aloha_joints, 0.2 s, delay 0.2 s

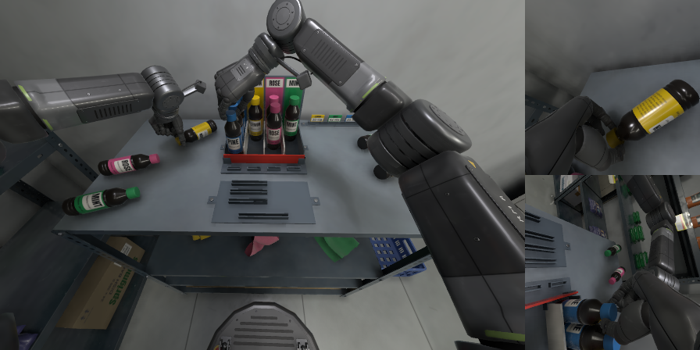R joints 103 4 -67 52 115 -81 -87, 572 99 1054, 34 32 -88, -64 77 3, 12, tips 15 28 124, 15 65 126, 6 45 62, -11 42 56, -22 42 51. L joints 119 38 -116 82 73 -79 91, 629 302 928, -2 -3 -100, -69 -72 3, 15, tips 15 -25 124, 15 -66 126, 6 -44 74, -10 -40 66, -22 -39 59. Torso joints 206. Base. Head 2 40. Camera 144 4 1290, 67 2 -74, 3 -100 0
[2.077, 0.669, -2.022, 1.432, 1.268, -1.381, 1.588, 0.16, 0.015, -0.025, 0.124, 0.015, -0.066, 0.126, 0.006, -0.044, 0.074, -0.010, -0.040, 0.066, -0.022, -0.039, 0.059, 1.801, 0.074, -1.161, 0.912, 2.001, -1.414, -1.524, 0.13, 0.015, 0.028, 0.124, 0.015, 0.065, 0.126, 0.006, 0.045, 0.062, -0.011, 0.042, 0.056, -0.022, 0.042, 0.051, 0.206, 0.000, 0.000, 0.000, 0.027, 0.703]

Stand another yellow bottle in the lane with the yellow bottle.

[2.076, 0.669, -2.022, 1.430, 1.269, -1.380, 1.587, 0.00, 0.016, -0.038, 0.121, 0.017, -0.052, 0.121, 0.006, -0.044, 0.071, -0.010, -0.040, 0.063, -0.021, -0.039, 0.056, 1.791, 0.074, -1.162, 0.915, 1.996, -1.408, -1.528, 0.00, 0.017, 0.044, 0.119, 0.017, 0.049, 0.121, 0.006, 0.045, 0.062, -0.011, 0.043, 0.056, -0.022, 0.042, 0.051, 0.206, 0.000, 0.000, 0.000, 0.027, 0.702]
